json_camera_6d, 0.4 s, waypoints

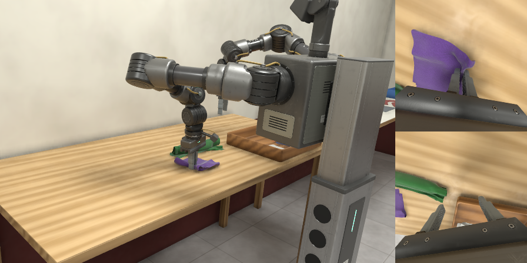R 121 -104 1748, -7 96 28, 33 -24 91, 79. L -20 135 1428, -3 94 34, -55 27 -79, 8. Base. Camera 1346, 7 -96 -28
{"right": {"position": [0.121, -0.104, 1.748], "rotation": [-0.943, -0.151, 0.295, 0.325, -0.243, 0.914], "gripper": 0.079}, "left": {"position": [-0.020, 0.135, 1.428], "rotation": [0.835, 0.215, -0.506, -0.549, 0.270, -0.791], "gripper": 0.008}, "base": [0.000, 0.000, 0.000]}

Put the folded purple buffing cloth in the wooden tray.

{"right": {"position": [0.120, -0.104, 1.749], "rotation": [-0.943, -0.150, 0.295, 0.325, -0.243, 0.914], "gripper": 0.079}, "left": {"position": [-0.017, 0.137, 1.433], "rotation": [0.836, 0.212, -0.506, -0.548, 0.270, -0.792], "gripper": 0.007}, "base": [0.000, 0.000, 0.000]}
